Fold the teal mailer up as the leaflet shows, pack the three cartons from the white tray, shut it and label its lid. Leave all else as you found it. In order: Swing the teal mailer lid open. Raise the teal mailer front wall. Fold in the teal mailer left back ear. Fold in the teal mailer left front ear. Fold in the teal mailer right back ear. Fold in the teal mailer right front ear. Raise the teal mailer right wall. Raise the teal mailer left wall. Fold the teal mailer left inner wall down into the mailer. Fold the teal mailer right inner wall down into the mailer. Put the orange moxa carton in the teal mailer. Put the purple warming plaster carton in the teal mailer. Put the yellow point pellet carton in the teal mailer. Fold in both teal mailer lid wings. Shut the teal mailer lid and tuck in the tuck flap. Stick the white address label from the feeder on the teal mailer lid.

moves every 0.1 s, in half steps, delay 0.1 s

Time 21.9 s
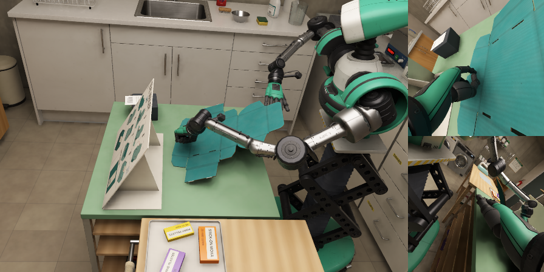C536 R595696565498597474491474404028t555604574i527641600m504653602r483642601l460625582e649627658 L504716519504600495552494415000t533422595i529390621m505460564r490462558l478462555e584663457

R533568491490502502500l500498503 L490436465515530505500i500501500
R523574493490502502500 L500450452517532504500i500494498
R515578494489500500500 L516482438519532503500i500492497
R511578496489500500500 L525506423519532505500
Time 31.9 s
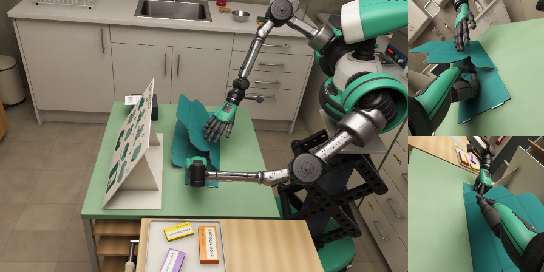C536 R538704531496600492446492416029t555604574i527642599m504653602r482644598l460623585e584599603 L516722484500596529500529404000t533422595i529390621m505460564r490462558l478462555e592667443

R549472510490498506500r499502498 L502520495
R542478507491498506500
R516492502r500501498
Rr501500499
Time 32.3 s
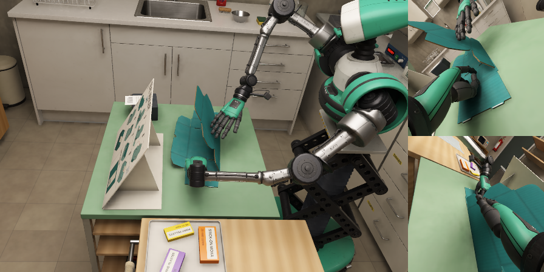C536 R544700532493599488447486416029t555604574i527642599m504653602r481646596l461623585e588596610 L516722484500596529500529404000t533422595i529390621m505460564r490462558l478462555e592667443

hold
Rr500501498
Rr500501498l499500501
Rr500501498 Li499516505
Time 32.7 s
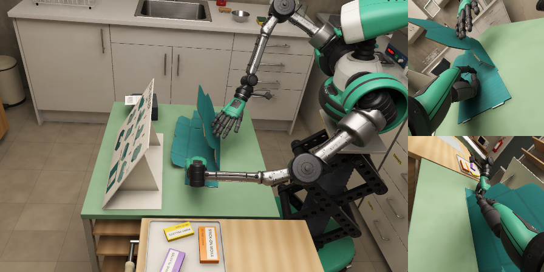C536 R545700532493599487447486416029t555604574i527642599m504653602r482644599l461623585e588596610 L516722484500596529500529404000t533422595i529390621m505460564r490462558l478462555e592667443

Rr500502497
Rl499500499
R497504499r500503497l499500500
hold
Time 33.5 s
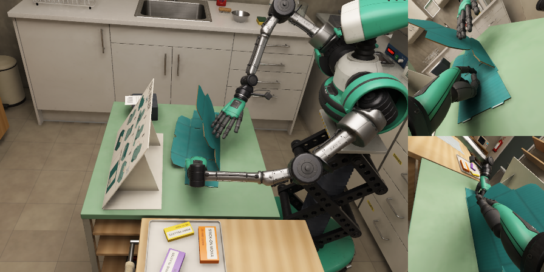C536 R545700532493599487447486416029t555604574i527642599m504653602r483646597l460623586e588596610 L516722484500596529500529404000t533422595i529390621m505460564r490462558l478462555e592667443

R506502498497498497500r500499501
R519502494493494494500l500500499
R534502493490490491500l500500499
R546498492487488490500
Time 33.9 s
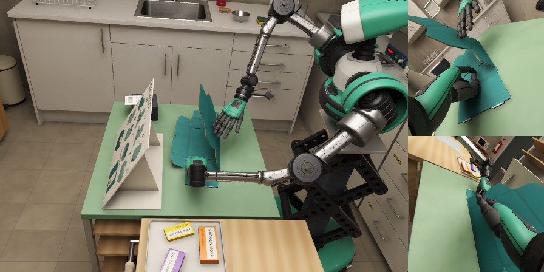C536 R546700532494599486448485416029t555604574i527642599m504653602r483645597l460624585e588598612 L516722484500596529500529404000t533422595i529390621m505460564r490462558l478462555e592667443

R553494494483484490500l499501497 Li499517505
R560490500481482490500l499501497
R560488510482482492500l499502496e539562581 Le503502501
R556486521485484495500l499503496e553564584
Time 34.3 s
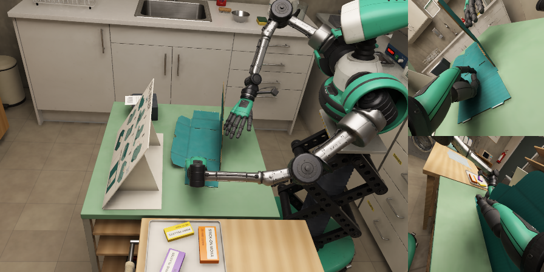C536 R558698530504597475456479413029t555604574i527642599m504653602r483645597l460621587e592606625 L516722484500596529500529404000t533422595i529390621m505460564r490462558l478462555e592667443

R550488534488486498500l500503497e563566583 Le504500499
R543492548494490502500e578564581 Li498518504
R536500557500494506500l500502498e585562574
R523502564506498510500e590548563
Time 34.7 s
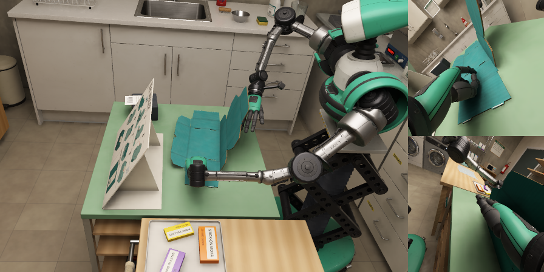C536 R570696536507594468465472411029t555604574i527643598m504653602r483645597l460624585e604619641 L516722484500596529500529404000t533422595i529390621m505460564r490462558l478462555e592666443

R519510570511502511500e589540551
R514512572513504510500e585526539
R508512570516506509500e576518530
R505512561516506509500e564514520
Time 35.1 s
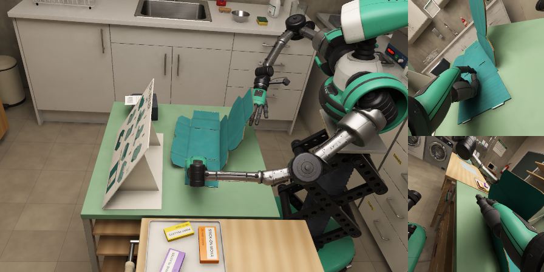C536 R574697551499596473466475409029t555604574i527643598m504653602r483645597l460624585e622627652 L516722484500596529499529404000t533422595i528391621m505460564r490462558l478462555e592666443

R504512548515506505500 Li499516505
R503508533510504503500
R498506518507502501500
R498504505 Li500517504
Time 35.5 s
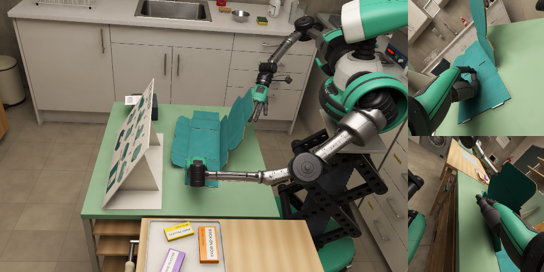C536 R575698562494598483464482409029t555604574i527643598m504653602r483645597l460624585e633629656 L516722484500596529499529404000t533422595i528390621m505460564r490462558l478462555e592666443

hold
hold
R500500543502502499500 L502480495477498501500
R501498590506506498500 L500438496463496500500
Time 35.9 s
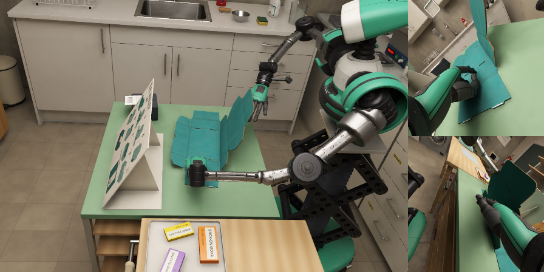C536 R575699563493599484464483408029t555604574i527643598m504653602r483645597l460624585e634629656 L516722484500596529500529404000t533422595i529390621m505460564r490462558l478462555e592666443

R505496614507508495500 L500410506457496500500
R507498616507506495500 L503402523460496501500i500495499
R501498616507506495500 L504408537460496501500i500487497
R489496612509508494500 L503418544463496500500
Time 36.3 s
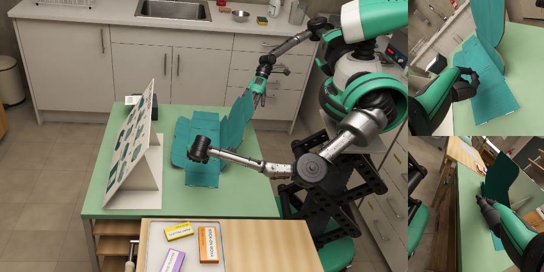C536 R575698583495599488460487409029t555604574i527643598m504653602r483645597l460624585e651628658 L516707484500600504502504400000t533422595i528405625m505460564r490462558l478462555e592661437

R458490588509508494500 L500450532477496501500i500491497
R425486560509508494500 L501482513491498499500
R401482533509506496500 L500502500
R393478517509506496500 Li500499500
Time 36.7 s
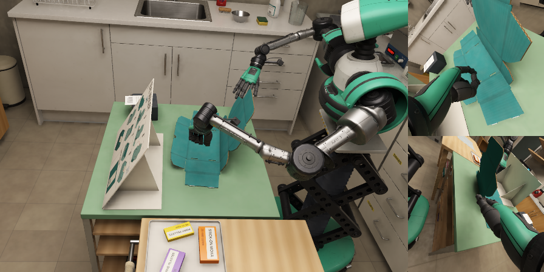C536 R568695601498600493454493411029t555604574i527643598m504653602r483645597l460624585e652628658 L517695490500599486505486401000t533422595i529391621m505460564r490462558l478462555e588656438

R390478510509506496500
R398480508507508497500e405488484
R434486507
R474494504
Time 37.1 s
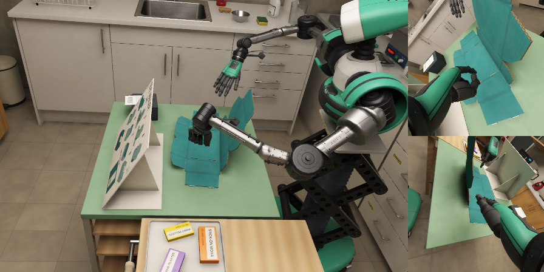C536 R546691604501600499450499413029t555604574i527643598m504653602r483645597l460624585e632626656 L517695490501599486505486401000t533422595i529390621m505460564r490462558l478462555e588656439

L502500499
hold
hold
hold
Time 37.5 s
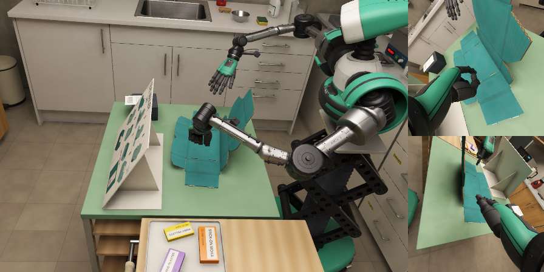C536 R543690605500600499449500414029t555604574i527643598m504653602r483645597l460624585e630626655 L517695490501599486505486401000t533422595i529390621m505460564r490462558l478462555e588656439

hold
R503502501
hold
hold
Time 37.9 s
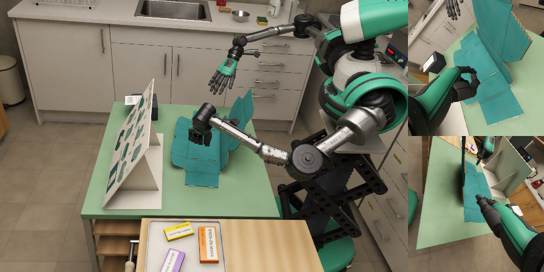C536 R543690605500600499449500414029t555604574i527643598m504653602r483645597l460624585e630626655 L517695489501599486505486401000t533422595i529390621m505460564r490462558l478462555e588656439

hold
hold
Rt501498503i500498502m500491509r500498502
Rt499491510i501487512m500448525r501477517l501491509
Rt492485516i502478517m501401504r505422518l506453520
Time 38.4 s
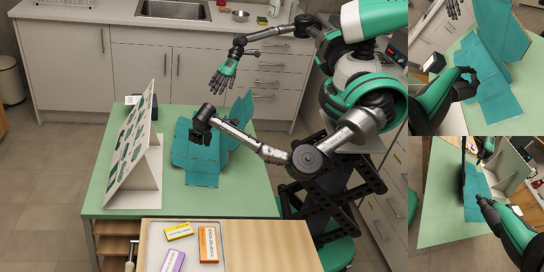C536 R543690605500600499449500414029t555604574i527643598m504653602r483645597l460624585e630626655 L517695489501599486505486401000t533422595i529390621m505460564r490462558l478462555e588656439

Rt483480515i502480514m501403454r507398479l515420497
Rt480484510i501485508m500446441r506426443l516428461
Rt486490505i500489505m500488460r503473446l517468453
Rt494495501l505496471
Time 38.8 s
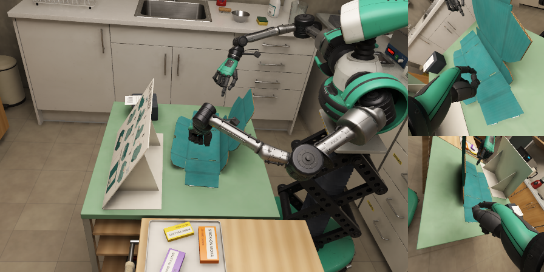C536 R543690605500600499449500414000t539584593i529617618m505540577r490539584l474542584e630626655 L517695489501599486505486401000t533422595i529390621m505460564r490462558l478462555e588656439

Rt499497502m500500495l500500492
R496502495502500499500t500498501r500500498l500500496 L501502504498500501500
R469502476503508497500t500499500 L510504520487500499500
R438504452507514495500 L517510538473500498500
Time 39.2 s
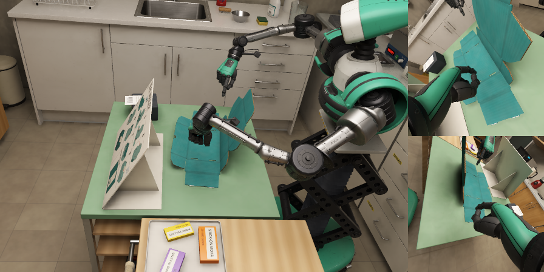C536 R543690605500600500449500414000t533578596i529610621m505540564r491537559l478537556e630626655 L517695490501599486505486401000t533422595i529390621m505460564r490462558l478462555e588656439

R421504437508518493500 L519512548465500499500
R418504434508520493500 L519516548465498499500
R418504434507520495500e409482446 L524532549476498499500
R418504434509520494500 L527550547487500501500e496512523
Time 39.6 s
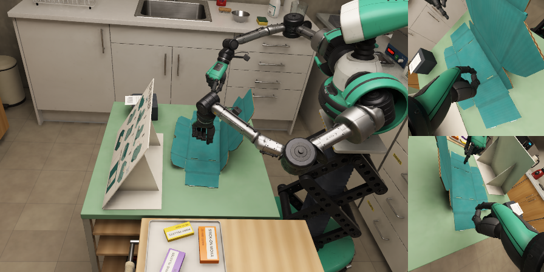C536 R531690595505600504441506419000t533578595i529610621m505540564r491537559l478537555e613624648 L520697496502595468504468405000t533422595i529390621m505460564r490462558l478462555e584655445

R418502434509520494500 L521554530494500500500
R417502432509520496500 L509546512
R418508429509520496500 L502544499
R421510426507518497500 L500544500
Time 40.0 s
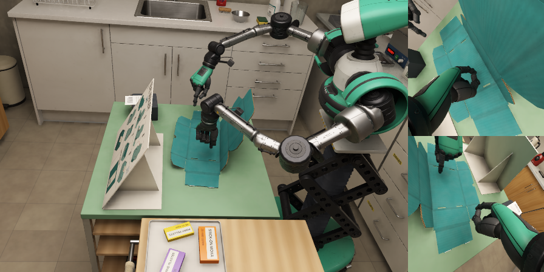C536 R514690582510599508431513429000t533578595i529610621m505540564r491537559l478537555e595621633 L524705504502591459505459409000t533422595i529390621m505460564r490462558l478462555e584657448

R432522422504510499500 L500542500
R443532417 L501544497500500500500
R449548415 L502546495
R449558421
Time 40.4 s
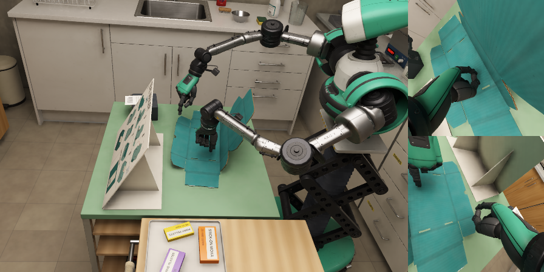C536 R500693567514598511425518436000t533578595i529610621m505540564r491537559l478537555e582626612 L524711505502592462505462408000t533422595i529394623m505460564r490462558l478462555e585659449

R463582446e482548410
R483592472e494548442
R509568494501494502500e501528497 Li499491497
R525530503501484502500 Li499490497
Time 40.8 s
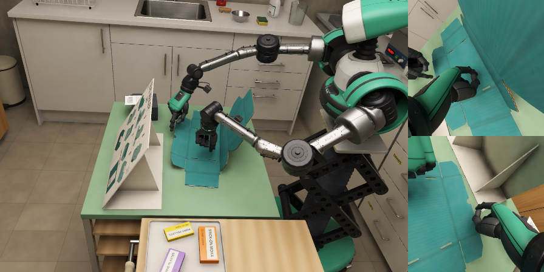C536 R493707552514598511425517436000t533578595i529610621m505540564r491537559l478537555e578635594 L524711505502594466505466406000t533422595i529397623m505460564r490462558l478462555e586660448

R526492507500478500500 L501540491i499489497
R523478504499474498500 Li499488496
R517476504499468498500i503494502
R511480506499464498500i506493503 Li498487495
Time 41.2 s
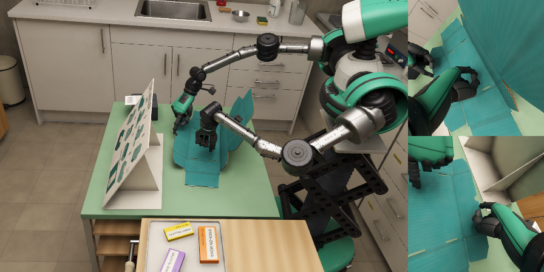C536 R497708553511599512432516429000t533578595i525617618m505540564r491537559l478537555e579634601 L524711505502594466505466406000t533422595i529397623m505460564r490462558l478462555e586660448

R511484506499460498500i507493503 Li498486496
R513486506497460499500i507493503 Li497486496
R517492506492460501500i505492503
R519500505488462503500i505491503 Li497483493
